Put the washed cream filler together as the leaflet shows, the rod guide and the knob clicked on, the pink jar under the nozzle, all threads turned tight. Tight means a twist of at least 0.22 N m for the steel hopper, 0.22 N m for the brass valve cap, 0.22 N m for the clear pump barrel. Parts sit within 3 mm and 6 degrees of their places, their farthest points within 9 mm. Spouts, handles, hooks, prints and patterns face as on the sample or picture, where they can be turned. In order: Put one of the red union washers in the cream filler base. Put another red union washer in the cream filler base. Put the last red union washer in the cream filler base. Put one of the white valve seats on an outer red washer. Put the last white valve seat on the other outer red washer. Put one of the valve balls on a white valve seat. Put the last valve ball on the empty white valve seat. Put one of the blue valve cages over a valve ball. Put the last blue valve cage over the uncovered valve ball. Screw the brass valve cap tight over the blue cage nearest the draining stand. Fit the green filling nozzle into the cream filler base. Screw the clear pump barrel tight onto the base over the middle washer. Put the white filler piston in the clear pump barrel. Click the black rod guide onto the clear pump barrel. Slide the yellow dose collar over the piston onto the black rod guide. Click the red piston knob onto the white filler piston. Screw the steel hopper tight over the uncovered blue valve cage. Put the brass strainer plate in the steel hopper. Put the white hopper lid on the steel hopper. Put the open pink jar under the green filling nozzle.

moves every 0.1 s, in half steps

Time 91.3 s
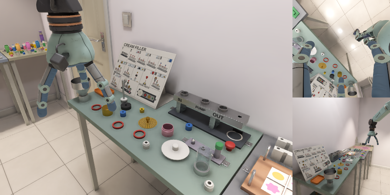C528 R464549346499600500407499536142t500418647i571541647m429541647e383454350

hold
B500499500
B501496500
B503492499
B504487499
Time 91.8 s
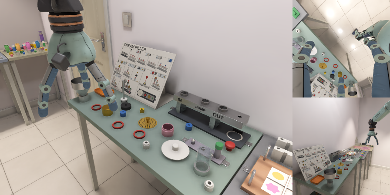C528 R465548345499600500407499536142t500418647i571541647m429541647e384454350

B505483499
B507480499
B508477498
B509473498
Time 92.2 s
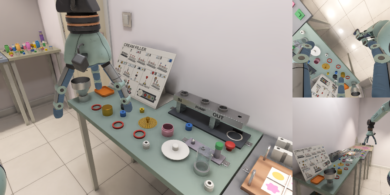C528 R474549345499600500407499536142t500418647i571541647m429541647e393454349

B509470498
B510468498
B511466497
B512464497
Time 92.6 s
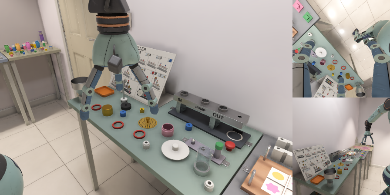C528 R488549343499600500407499537142t500418647i571541647m429541647e408454348

B512463497
B512462498
B513461498
B512462497
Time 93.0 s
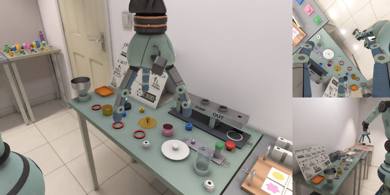C528 R506549341499600500407499538142t500418647i571541647m429541647e425454347

B512463497
B512463497
B512464497
B511467498
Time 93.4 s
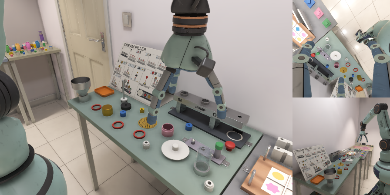C528 R523549339499600500408499538142t500418647i571541647m429541647e442454346

B510469498
B509471498
B508475498
B507477498
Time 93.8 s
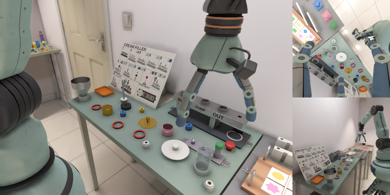C528 R536549337499600500408499539142t500418647i571541647m429541647e455454344

B506481499
B505485499
B504489499
B502493499
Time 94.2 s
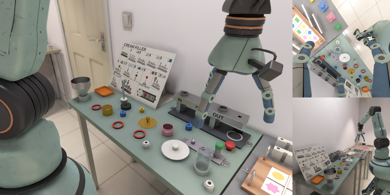C528 R543549336499600500408499539142t500418647i571541647m429541647e462454344

hold
hold
hold
hold
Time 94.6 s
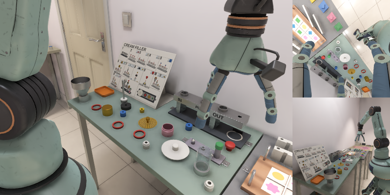C528 R543549336499600500408499539142t500418647i571541647m429541647e463454344

hold
hold
hold
R492506509
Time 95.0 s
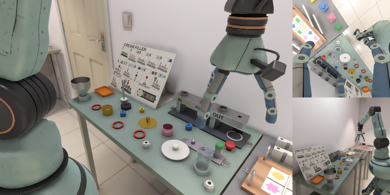C528 R543549336499600500408499539142t500418647i571541647m429541647e463454344

R482516521t500505500i495497500m505497500
R467530540500502500500t500512500i490494500m510494500
R454542556500506500500i490494500m510494500
R445550568500508500500t500509499i491495499m509495499
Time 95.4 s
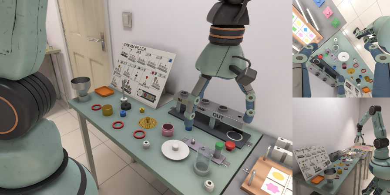C528 R537555344499600500409499541127t500428647i562535647m438535647e459453346

R440554572500510500500t500506500i491495500m509495500
R439554571502510501500t500506500i490495500m510495500
R438556573503512499500t500506500i490494500m510494500
R440556574503514499500t500507500i490494500m510494500
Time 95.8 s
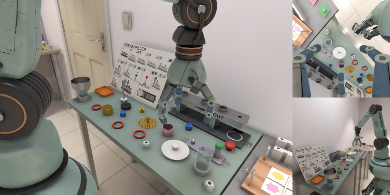C528 R524567360500600500412500548105t500436647i551529647m449529647e454452348

R440556574502514501500t500507500i490494500m510494500
R437556575502514501500t500508500i490494500m510494500
R438556573502516501500t500508500i490494500m510494500
R438556573502516501500t500509500i496498500m504498500
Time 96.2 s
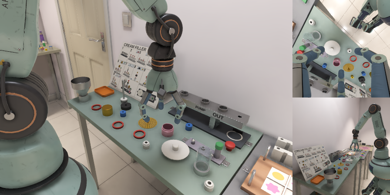C528 R510579376500600500418500558081t500446647i539523647m461523647e454453352

R440556574502516501500t500509500i495497500m505497500
R439556576502516501500t500511500
R439556576502516501500t500504500i493496499m507496499
R440556574502514501500t500518496i475486491m525486491
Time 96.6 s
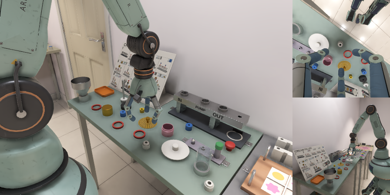C528 R497591391500600499426501567066t500457647i534520647m466520647e458456361

R440558574502514501500t500505499i494497499m506497499
R440556572502514501500t500501500i506503501m494503501
R440558574502514501500
R440558574502512501500t500497501i509505502m491505502
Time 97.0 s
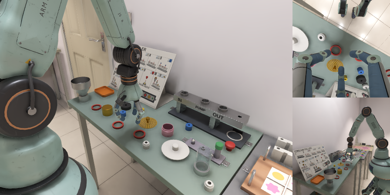C528 R484603407501600499433501574057t500461646i531518646m469518646e460462375

R442556573502510501500
R444556569502510501500
R449552563502508501500
R463540545
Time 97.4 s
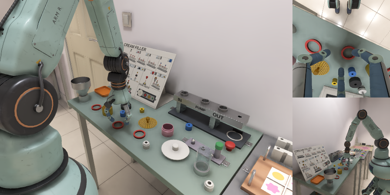C528 R472615421501600499439501579063t500460646i534519647m466519647e458472390

R479528528
R491514511
hold
hold
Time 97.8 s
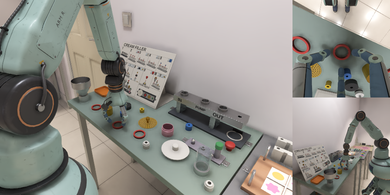C528 R469619425500600500439501579063t500460646i534520647m466519647e458475395

hold
R498508495
R495516491
R497522492
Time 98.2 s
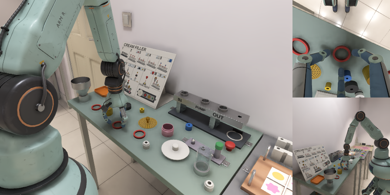C528 R468620424500600500439500579063t500460646i534520647m466519647e458476395

R498522495
R499516497
hold
Rt500510500i496498500m505498500
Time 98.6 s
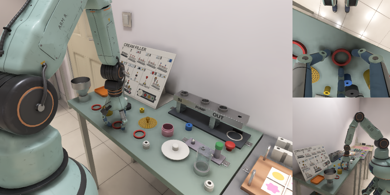C528 R468623423500600500439500579063t500460646i534519646m466519647e459477397

hold
Rt500505500
Rt500503500m504498500
Ri496498500m504497500
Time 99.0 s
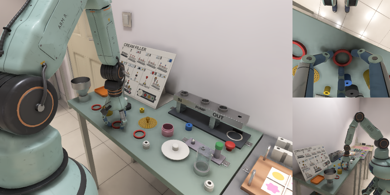C528 R468623423500600500439500579053t500469646i532519646m470518647e459477397

Ri500500501m504497500
Rt500502500i498499500m502499500
Rt500506499i493496499m506496498
Rt500507498i491495498m508495497
hold
Rt500506498i491495498m508496498
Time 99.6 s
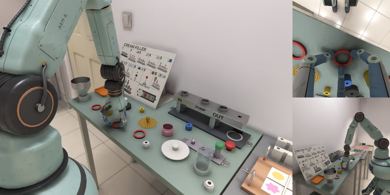C528 R468623423500600500439500579047t500472646i530518646m473516646e459477397

Rt500506498
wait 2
R510492502
R519480506500502500500
R540466513500504500500
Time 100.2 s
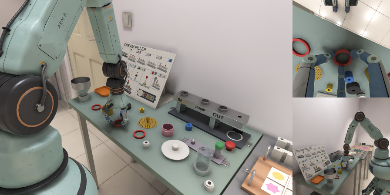C528 R471620424500600500440500580047t500472646i530518646m473516646e459476396

R561454520500506500500
R578446527500508500500
R586446528500512500500
R589450530501514498500
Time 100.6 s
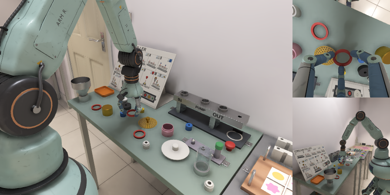C528 R487609430500600500446500584047t500472646i530518646m473516646e463473390

R591450531501516498500
R591452531498516499500
R591454531498516499500
R591456531501518498500
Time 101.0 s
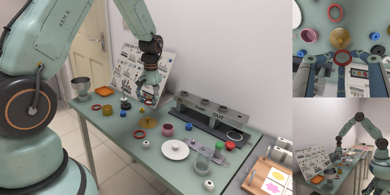C528 R507599437500600500456500590047t500472646i530518646m473516646e469474388

R591458531501518498500
R592462533500518500500
R592466533500516500500
R597468533501514498500i492494498
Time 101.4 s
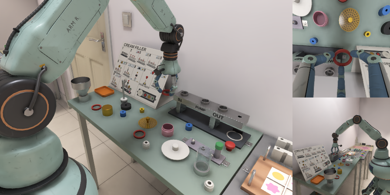C528 R527591444499600500468500595047t500472646i530518646m473516646e478480389

R595474532501514498500
R591488531501512498500
R579504528501508498500
R555516519
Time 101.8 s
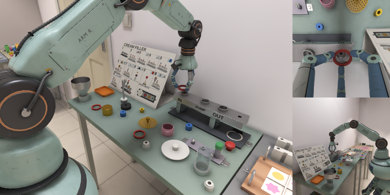C528 R546589450500600500475500597047t500472646i530517646m473516646e488492393

R526520509
R507514503
hold
hold
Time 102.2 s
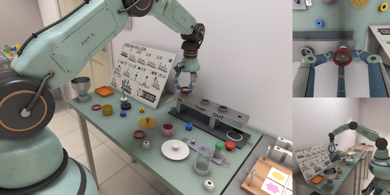C528 R548592451500600500475500597047t500472646i530517646m473516646e490496394

hold
R494504498504502502500
R490510493506502502500
R492516494504500502500
